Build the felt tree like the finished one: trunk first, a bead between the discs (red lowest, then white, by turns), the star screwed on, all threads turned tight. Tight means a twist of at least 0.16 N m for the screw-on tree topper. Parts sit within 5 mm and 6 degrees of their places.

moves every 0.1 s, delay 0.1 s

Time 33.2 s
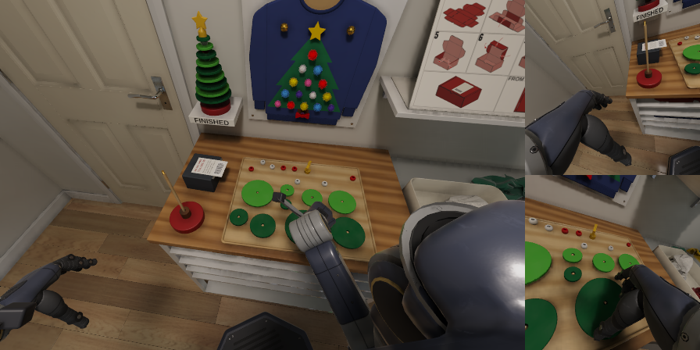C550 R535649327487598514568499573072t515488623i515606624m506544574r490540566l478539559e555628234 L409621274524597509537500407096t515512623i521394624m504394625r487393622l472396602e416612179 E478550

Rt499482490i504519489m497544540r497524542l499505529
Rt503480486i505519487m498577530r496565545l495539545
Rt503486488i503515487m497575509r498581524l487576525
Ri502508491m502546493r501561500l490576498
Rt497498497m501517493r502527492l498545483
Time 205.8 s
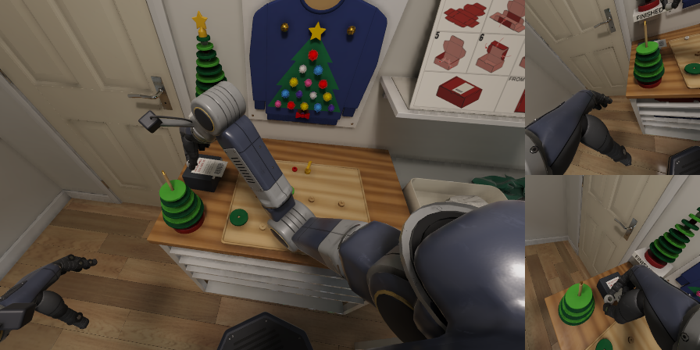C550 R452597342476596487455501589008t515530624i515561626m507545564r490541558l478541552e517611306 L410621274524597509537500407096t515512623i521394624m504394625r487393622l472396602e417612178 E478550

R489497494
hold
hold
hold
hold
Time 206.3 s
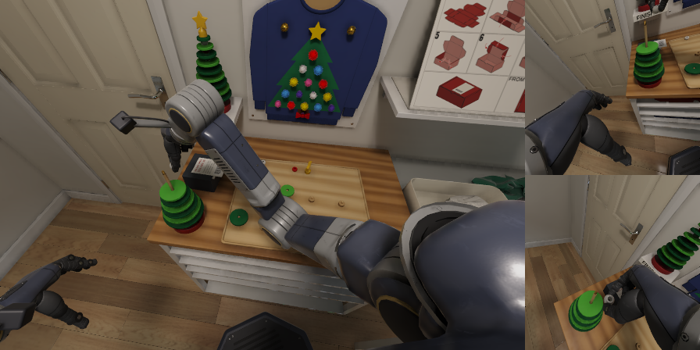C550 R446595340476596487454500589008t515530624i515561626m507545564r490541558l478541552e513609306 L410621274524597509537500407096t515512623i521394624m504394625r487393622l472396602e417612178 E478550

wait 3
R502500500
hold
hold
R502499499
hold
R494499498
R480500496
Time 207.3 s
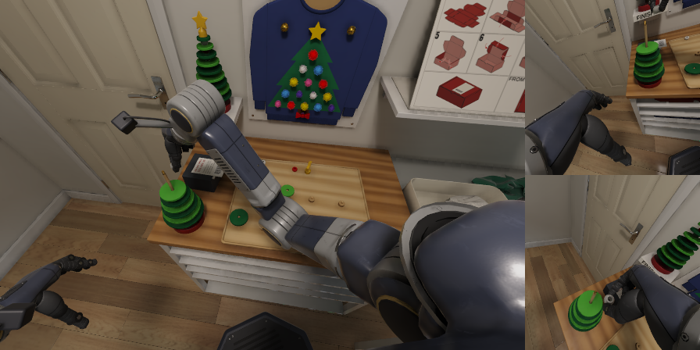C550 R445595340476596487454500589008t515530624i515561626m507545564r490541558l478541552e513609306 L410621274524597509537500407096t515512623i521394624m504394625r487393622l472396602e417612178 E478550

R477501495
R486503496
R496504498
R501506499
R502505499
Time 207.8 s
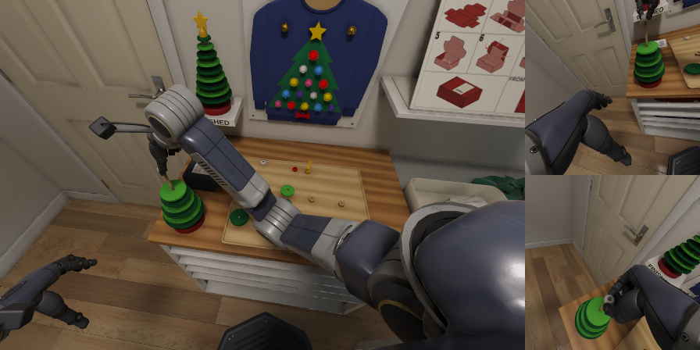C550 R438597338476596487454501589008t515530624i515561626m507545564r490541558l478541552e510607305 L410621274524597509537500407096t515512623i521394624m504394625r487393622l472396602e417612178 E478550

hold
hold
hold
R501502500
R501504500e504502502
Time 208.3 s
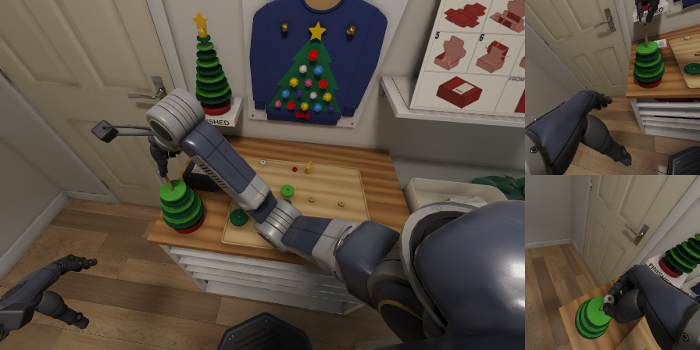C550 R438598338476596487454500589008t515530624i515561626m507545564r490541558l478541552e510608305 L410621274524597509537500407096t515512623i521394624m504394625r487393622l472396602e417612178 E478550

R502505500
R502505500
R501503500
R501501499
hold
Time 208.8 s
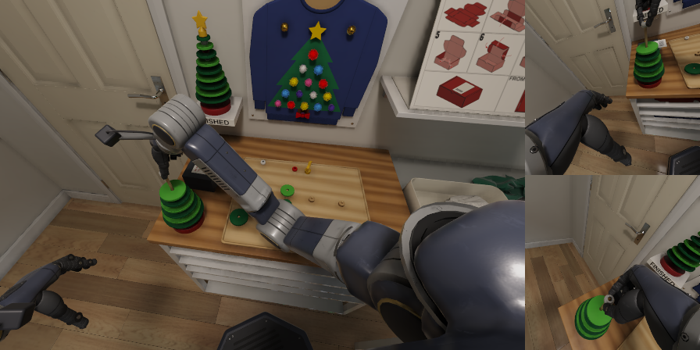C550 R437601338476596487454500589008t515530624i515561626m507545564r490541558l478541552e512609305 L410621274524597509537500407096t515512623i521394624m504394625r487393622l472396602e417612178 E478550

hold
R503506500499500504500
R503515501497500508500
R503525501496500508500
R503532500497500506500
R502529499
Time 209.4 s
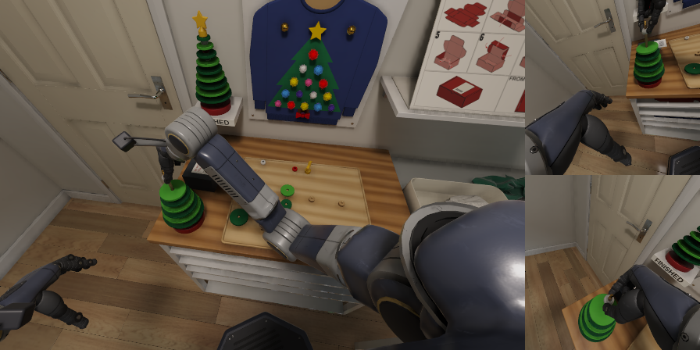C550 R438609338467593483454500589008t515530625i515561626m507545564r490541558l478541552e519618298 L410621274524597509537500407096t515512623i521394624m504394625r487393622l472396602e417612178 E478550

R501520499
R501510500
hold
R502500499
hold
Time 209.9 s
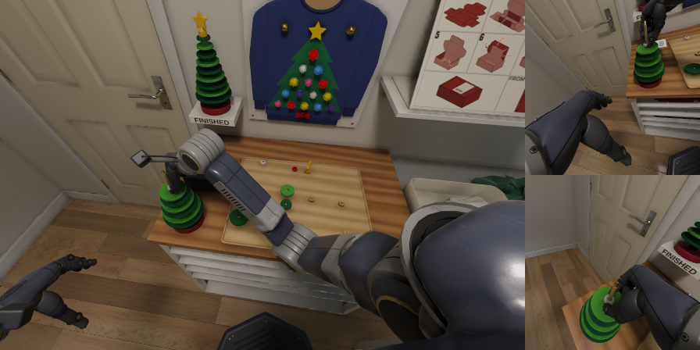C550 R438617339465592482454500589008t515530625i515561626m507545564r490541558l478541552e521620296 L410621274524597509537500407096t515512623i521394624m504394625r487393622l472396602e417612178 E478550

Rt501506499i501495499r500501500
Rt500502500i500498500
R501499500t500499500i500501500r500499500
R502498500t500497500i500502500r500499500
R504496501t500496500i500503500
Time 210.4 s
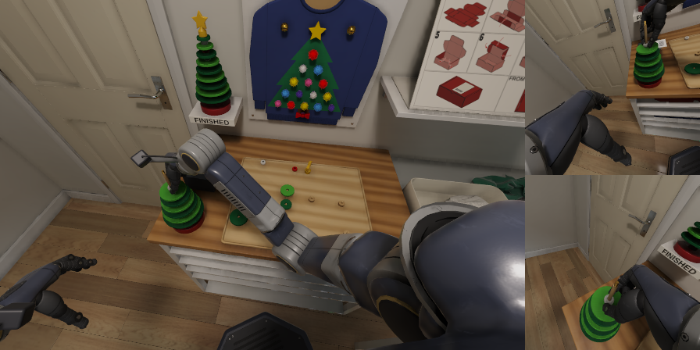C550 R438617339465592482454500589009t515530625i515562626m507545564r491542558l478541552e521620296 L410621274524597509537500407096t515512623i521394624m504394625r487393622l472396602e417612178 E478550

R514490506t500496500i500504500
R525486510t500489500i500512500m500501503r500500502l500500502
R536490512500501500500t500483500i500519500m500501504l500499503
R544497511500503500500t500477499i500524499m500498508r500499506
R545511504500508500500t500484499m500498507l501497504
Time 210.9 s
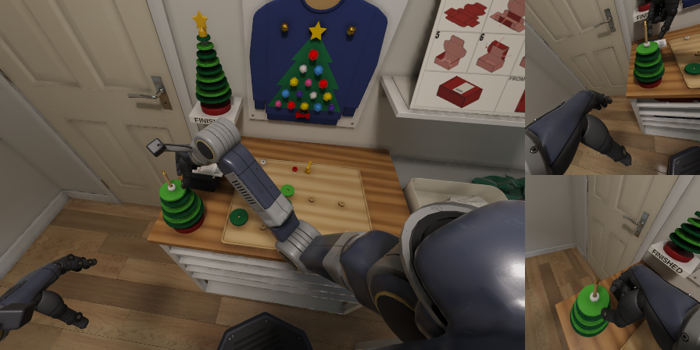C550 R448612343465592483455500589027t515518625i515575626m507545566r491541559l478541553e524621297 L410621274524597509537500407096t515512623i521394624m504394625r487393622l472396602e417612178 E478550

R541524496500513500500r499499504l501498503
R536533491500515500500t500497500m500500502l501499503
R532537489500514500500r500500502
R529539489500513500500m500500501
R527540490500512500500l500500501
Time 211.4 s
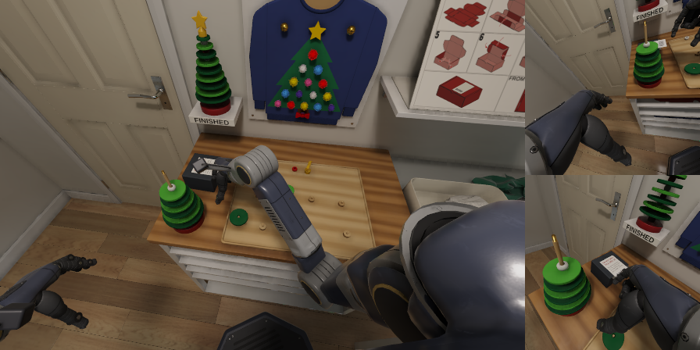C550 R469626341462592491476500597051t515501624i515592625m507543573r490540565l479539558e537631279 L410621274524597509537500407096t515512623i521394624m504394625r487393622l472396602e417612178 E478550

R525542491500508500500l500500501
R522541492
R516533494
R510523496
R505512498
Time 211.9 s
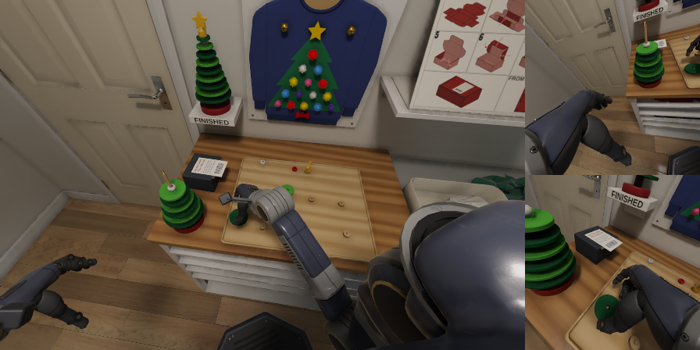C550 R481647337461592495488500599051t515501624i515592625m507543574r490540566l479539559e548633256 L409621274524597509537500407096t515512623i521394624m504394625r487393622l472396602e416612179 E478550

hold
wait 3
R501499499
R501500499
R501505499
R501511499
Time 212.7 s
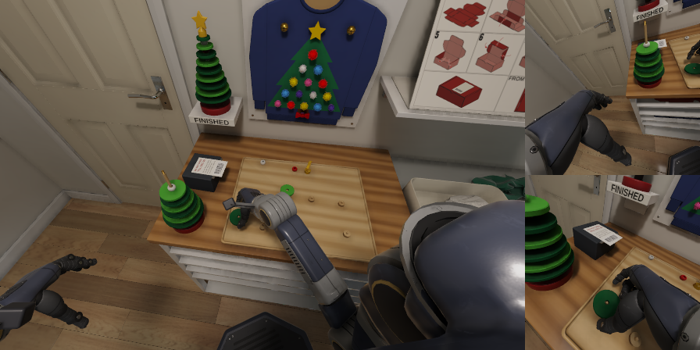C550 R482651337461592495487500599051t515501624i515592625m507543574r490540566l479539559e549633254 L410621274524597509537500407096t515512623i521394624m504394625r487393622l472396602e416612179 E478550

R500512499
R500510499
R501506499
hold
R501500499
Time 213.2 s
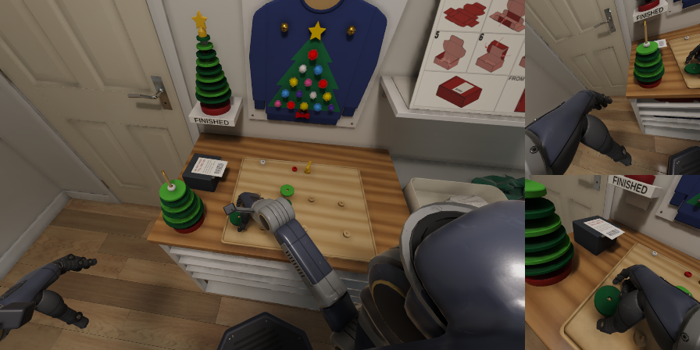C550 R482656337461592495487500599051t515501624i515592625m507543574r490540566l479539559e550633252 L410621274524597509537500407096t515512623i521394624m504394625r487393622l472396602e416612179 E478550

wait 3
R501500500t500505500i500493500
hold
R501500500t500505500i500493500
Rt500505500i500494500
Rt500505500i500494500
